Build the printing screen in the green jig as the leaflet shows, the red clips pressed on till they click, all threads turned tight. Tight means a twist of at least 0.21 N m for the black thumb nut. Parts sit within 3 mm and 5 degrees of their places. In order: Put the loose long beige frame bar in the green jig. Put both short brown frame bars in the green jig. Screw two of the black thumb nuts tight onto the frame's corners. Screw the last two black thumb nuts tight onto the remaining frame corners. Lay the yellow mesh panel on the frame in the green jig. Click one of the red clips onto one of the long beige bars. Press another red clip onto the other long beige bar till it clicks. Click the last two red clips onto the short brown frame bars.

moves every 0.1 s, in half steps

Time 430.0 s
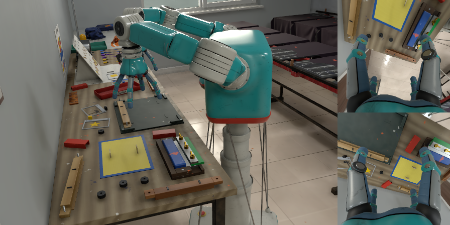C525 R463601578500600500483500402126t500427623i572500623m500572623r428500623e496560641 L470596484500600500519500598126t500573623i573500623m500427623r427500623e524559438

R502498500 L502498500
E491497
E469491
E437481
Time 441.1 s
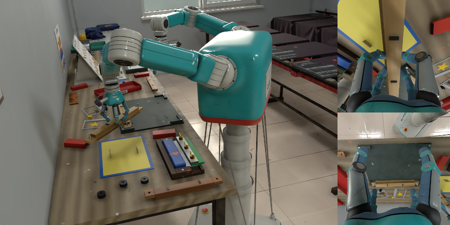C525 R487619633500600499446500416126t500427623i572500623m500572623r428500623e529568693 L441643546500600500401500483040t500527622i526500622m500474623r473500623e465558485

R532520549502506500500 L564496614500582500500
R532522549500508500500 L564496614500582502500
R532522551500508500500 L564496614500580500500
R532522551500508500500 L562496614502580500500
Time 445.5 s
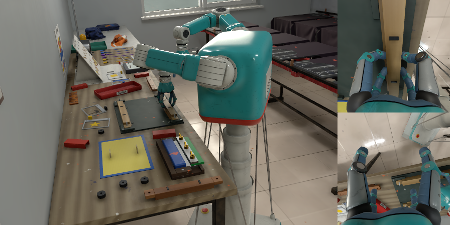C525 R513639675500600500430500429126t500427623i572500623m500572623r428500623e571575716 L490667630501600500552500585039t500527622i526500622m500474623r473500622e473586564

R500498512t500512500i488500500m500488500r512500500 Lt500499500i499500500m500501500r501500500
R499498524t500511500i489500500m500489500r511500500 Lt500501500i501500500m500499500r499500500
R497498534t500509499i490500499m500490499r510500499 L502498498t500502500i502500500m500498500r498500500
R495498542500502500500t500506500i490500500m500490500r510500500 L502486498t500503500i503500500m500497500r497500500
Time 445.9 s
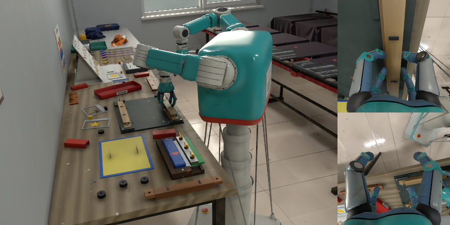C525 R512639680500600500429500429105t500441623i559500624m500559624r441500624e574575717 L490667630501600500552500585044t500529622i529500623m500472623r471500623e473586564

R496496546t500505500i489500500m500489500r511500500 L502466500t500508500i509500500m500491500r491500500
R498496548t500505500i488500500m500488500r512500500 L500436498500496502500t500514500i514500500m500486500r487500500
R498498548t500506500i489500500m500489500r511500500 L500410494500486502500t500509500i510500500m500489500r490500500
R496498548502502500500t500508500i496500500m500496500r504500500 L493398476500478500500m500494500
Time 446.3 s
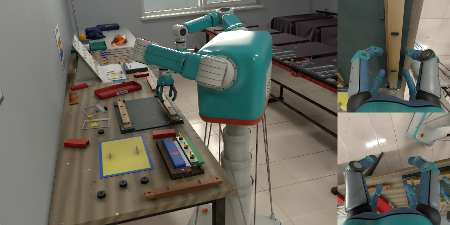C525 R511639690500600499429500430085t500448623i546500623m500546623r454500623e578575717 L490655629500600500548500588067t500541622i540500623m500460623r460500623e472579562

R496496548t500508500i495500500m500495500r505500500 L482402445500474498500t500500501r498500500e474422441
R496496546500502500500t500509500 L473428413500472498500e463432417
R496498548t500501500i492500499m500492499r508500499 L466460389500472500500
R496498548500502500500t500513498i476500494m500476494r524500494 L464486379498472500500
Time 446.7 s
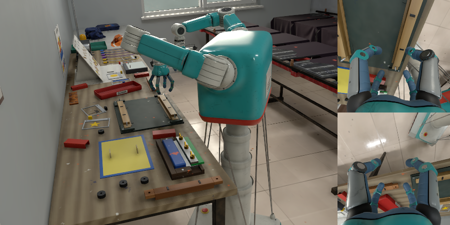C525 R510639701500600499428500431071t500456623i541500623m500541623r459500623e580575717 L484640612500600500529500596069t500541623i541500623m500459623r459500623e465565545

R496496548t500504499i495500499m500495499r505500499e502498500 L462494377498472500500
R496498548t500501500i506500501m500506501r494500501e502498500 L462498375500472500500
R496498548502502500500e498500500 L461498373500472500500
R496498548e496502500 L460498375498472498500
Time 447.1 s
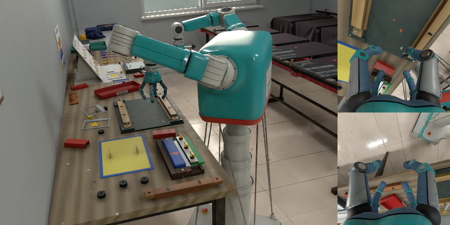C525 R508639712500600500427500432064t500460623i537500623m500537623r463500623e580575717 L475639586500600501508500600068t500541623i541500623m500459623r459500623e459560519

R496496548i504500500m500504500r496500500 L456498379498472498500
R496498550500502500500 L454500380498472500500
R496498548 L450498380498472500500
R496498548 L448496382498472500500e536500379
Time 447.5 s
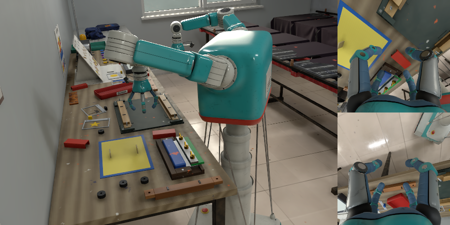C525 R507639721501600500426500433069t500459623i541500623m500541623r459500623e579576717 L466639563500600500490500599068t500541623i541500623m500459623r459500623e461560492

R496498548 L446498382500472500500e544506390
R496498548500502500500 L446498382500472502500e550510394
R496496548 L452498380498472500500e557512402
R496498548502502502500 L466496375498472500500e567514406
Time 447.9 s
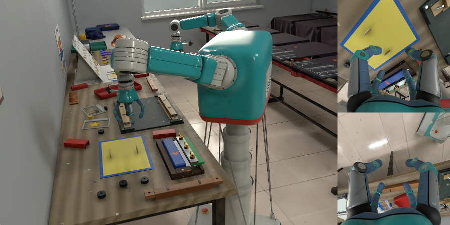C525 R506639732501600499426500433069t500459623i541500623m500541623r459500623e576578717 L454639538500600500469500595068t500541623i541500623m500459623r459500623e472562468

R496498548 L485496372498472500500e579516405
R498496550500502500500 L509496372498472500500e591518409
R496498548 L530498375498472500500e603520414
R496498546502502500500 L538498383498474500500
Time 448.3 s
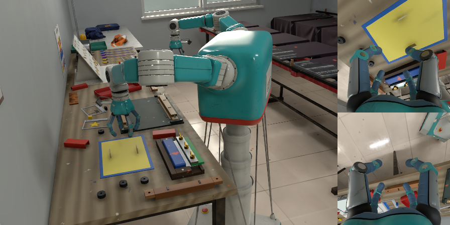C525 R505639743500600499425500434069t500459623i541500623m500541623r459500623e571579717 L453639511501600500450500586068t500541623i541500623m500459623r459500623e492566448

R497498540 L538496399500476500500
R497496532 L531496421500482500500
R497498522500500500500 L522498445498486500500
R498498512 L513498468498492500500
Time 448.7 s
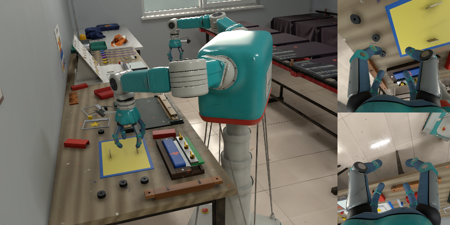C525 R504639751500600500425500434069t500459623i541500623m500541623r459500623e567581717 L460639490500600500436500577068t500541623i541500623m500459623r459500623e510570439

R500498504
hold
hold
hold
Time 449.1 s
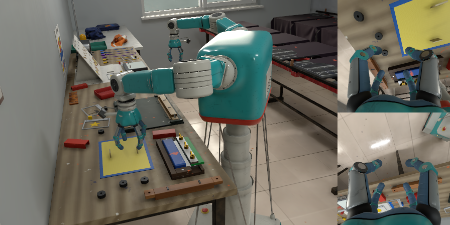C525 R504639752500600500425500434069t500459623i541500623m500541623r459500623e567581716 L461639488500600500435500576068t500541623i541500623m500459623r459500623e512570439

hold
B500500501
B498500510
B494500526
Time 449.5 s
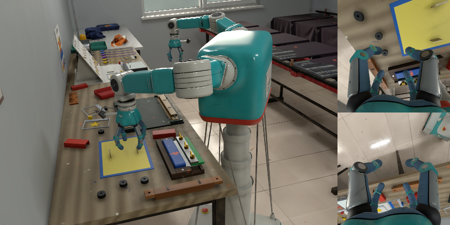C525 R502639751500600500425500434069t500459623i541500623m500541623r459500623e566581716 L461639487501600500434501575068t500541623i541500623m500459623r459500623e513570438

R500496498 L504498496 B489500543
B486501556
R500496498 L504498498 B485503564
L500498500 B485504569
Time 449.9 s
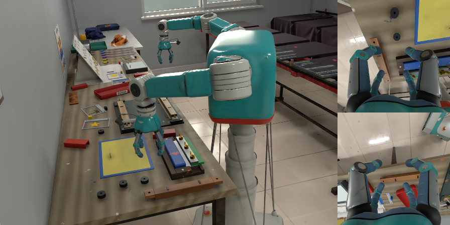C525 R485638740500600500434500424069t500459623i541500623m500541623r459500623e552581714 L480639473500600500425500566068t500541623i541500623m500459623r459500623e537570432

B486505567
R500498500 B489506559
B492508545
R498500500
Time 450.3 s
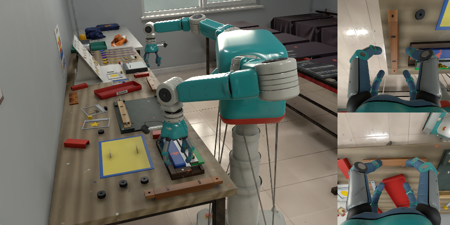C525 R466638726500600500446500416069t500459623i541500623m500541623r459500623e536581710 L499639461500600500416500555068t500541623i541500623m500459623r459500623e562570428

hold
R505500505 L499496504
hold
R504494499
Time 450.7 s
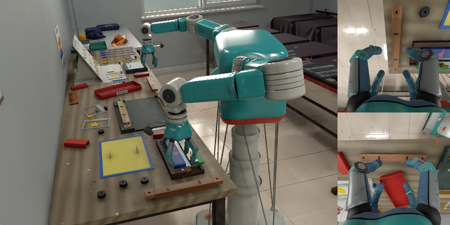C525 R463639725500600500447500415069t500459623i541500623m500541623r459500623e534581710 L500639460500600500415501553068t500541623i541500623m500459623r459500623e564570428

R501496498
hold
hold
R502500501 L502500501 B500500500
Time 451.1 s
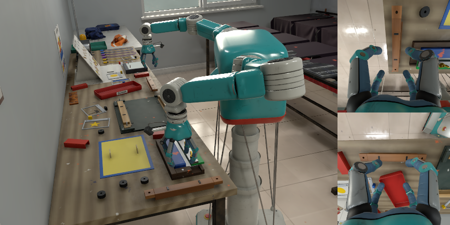C525 R463639725500600500447500415069t500459623i541500623m500541623r459500623e534581710 L500639460500600500415501553068t500541623i541500623m500459623r459500623e564570428

R502518501 L503518503
R500540500 L505538505
R508558500 L512556508
R512566501499502502500 L514566508
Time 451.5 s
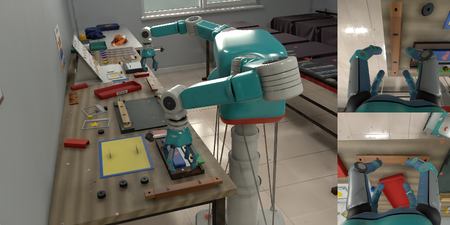C525 R463647725500600500447500415069t500459623i541500623m500541623r459500623e534584710 L501647461501600500415501553068t500541623i541500623m500459623r459500623e561570428

R504560501 L508558508
R500540500 L505540505499502502500
R502518501 L504518501
hold
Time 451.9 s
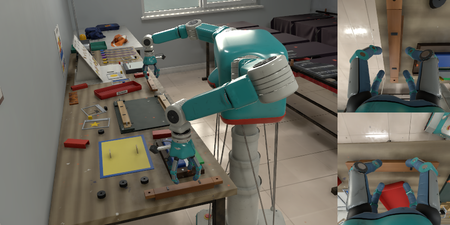C525 R464656725500600500447500415069t500459623i541500623m500541623r459500623e534589711 L503657462500600500415500553068t500541623i541500623m500459623r459500623e558570428

hold
hold
L502498501
hold
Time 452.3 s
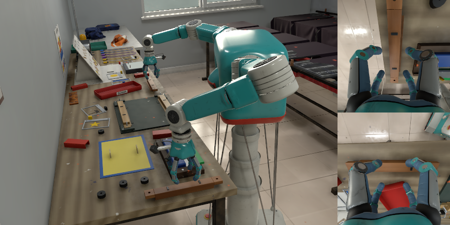C525 R464656725500600500447500415069t500459623i541500623m500541623r459500623e534589711 L503657462500600500415500553068t500541623i541500623m500459623r459500623e558570428

R500506500t500505500i495500500m500495500r505500500 L502508501t500495500i495500500m500505500r505500500
R497524503 L499524502502498499500
R495540503501500498500t500505500i495500500m500495500r505500500 L498540501t500495500i495500500m500505500r505500500
R498546501t500505500i495500500m500495500r505500500 L500546500t500494500i495500500m500505500r505500500
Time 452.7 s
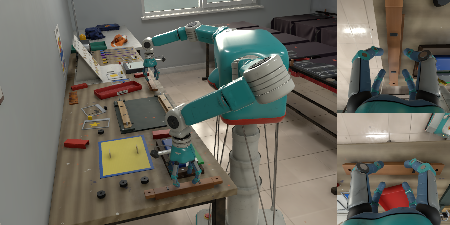C525 R463661725500600500447500415060t500464623i537500623m500537623r463500623e532592710 L503662463501600501415500553060t500536624i537500623m500463623r463500623e554570428

R500540500t500505500i495500500m500495500r505500500 L502540501t500494500i495500500m500505500r505500500
R502526501t500505500i495500500m500495500r505500500 L502526501t500494500i495500500m500505500r505500500
R502512501t500505500i495500500m500495500r505500500 L500512500t500494500i495500500m500505500r505500500
Rt500505500i495500500m500495500r505500500 Lt500494500i495500500m500505500r505500500
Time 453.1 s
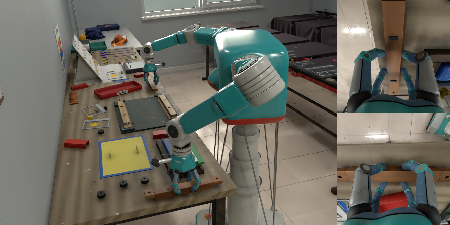C525 R463668726501600500447500415050t500469623i532500623m500533623r468500623e531595709 L503668463501600501415500553049t500530624i532500623m500468623r467500623e550571428

Rt500505500i495500500m500495500r505500500 Lt500494500i495500500m500505500r505500500
Rt500501500i495500500m500495500r505500500 Lt500500499i501500500m500501500r505500500
Ri498500500m500501500r499500500 Li501500500r505500500
Rt500507497i492500497m500491497r509500497 Lt500493498i493500498m500507498r505500498
Rt500514495i483500493m500483493r518500493 Lt500486496i483500495m500516495r513500495
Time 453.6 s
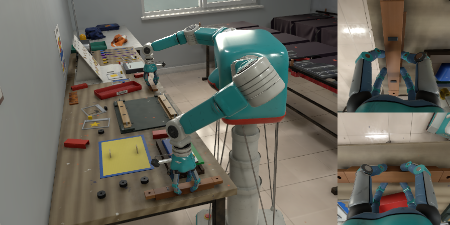C525 R463668726501600500447500415042t500473623i528500623m500529623r471500623e531595709 L502668463500600501415500553042t500526623i530500623m500471623r473500623e550571428

Rt500518493i477500490m500476490r524500490 Lt500481493i475500490m500524490r521500491
Li475500489m500524489r522500490
R500490500i479500491 L502486501i476500490m500523490r521500491
R500476500499500502500 L502464501498500501500
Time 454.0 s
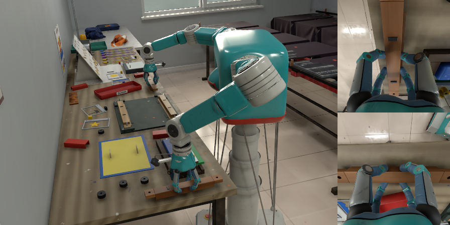C525 R463667726501600500447500415039t500474623i526500622m500527622r473500623e531595709 L502667463500600501415500553039t500525623i528500623m500472623r474500622e550571428

R502458501e507476506 L499436504i477500490r520500491
R502442501e509466505 L497410510
R500432494500494500500 L483402531
R499428487500482500500 L466416563
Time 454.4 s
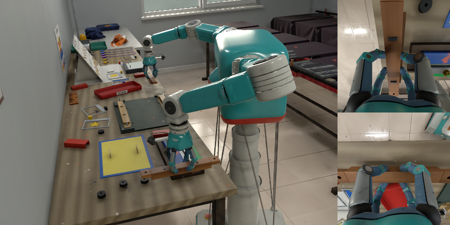C525 R463655725500600500450500414039t500474623i526500622m500527622r473500623e533589710 L500649468499600500415500553039t500525623i528500623m500472623r474500622e557569428

R495432474500470500500 L449444590
R491442456500460500500 L440474606e378480529
R490456439500454500500 L438490614e365478546
R488472430500454500500 L438496614e367482561
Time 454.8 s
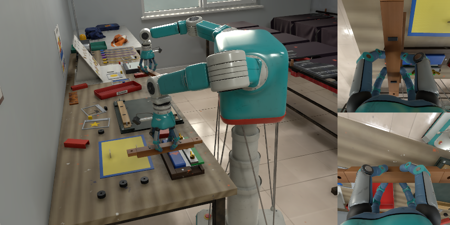C525 R461644714499600500478500403039t500474623i526500622m500527622r473500623e534584710 L487643490500600499415501553039t500525623i528500623m500472623r474500622e533565435

R487484426500454500500 L443498617502500501500e374488575
R488492424500452500500 L448498621e386490583
R488496422498452499500 L459498621m501522491e399494590
R488498424498454499500 L470498626m501522491e410498596
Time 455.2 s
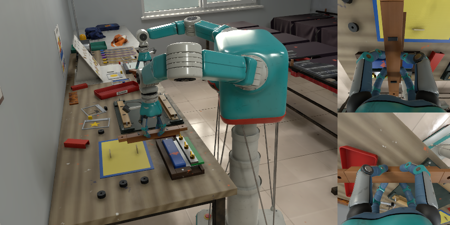C525 R458643698500600500513500401039t500474623i526500622m500527622r473500623e531583708 L477644516500600499415501553039t500525623i528500623m500472623r474500622e507563453

R488496424500454500500 L482496628m501522491e423498601
R488496424500454500500 L487496629m502522491e431500608
R488496424500454500500 L491498630m502522491e441504610
R488496424500454500500 L492498628m502522491e452506613
